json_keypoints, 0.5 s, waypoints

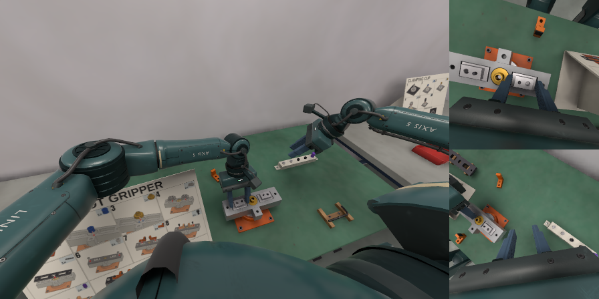R 410 -376 1055, 33 37 -87, 75 -66 1, 34. L 337 -146 947, -30 0 -95, 1 100 0, 48. Base. Head -17 43. Camera 109 -24 1424, 70 -22 -68, -29 -96 0
{"right": {"points": [369.7, -420.2, 1159.1, 389.5, -357.9, 1054.9, 429.9, -393.2, 1055.3]}, "left": {"points": [373.0, -146.6, 1061.5, 337.0, -112.5, 947.2, 336.5, -180.1, 947.1]}, "base": [0.0, 0.0, 0.000], "head": [-0.299, 0.749]}

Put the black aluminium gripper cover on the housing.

{"right": {"points": [434.2, -422.9, 1210.8, 444.7, -354.5, 1107.0, 498.7, -395.5, 1107.6]}, "left": {"points": [383.0, -142.3, 1116.7, 343.4, -111.3, 1002.7, 348.9, -178.6, 1002.4]}}
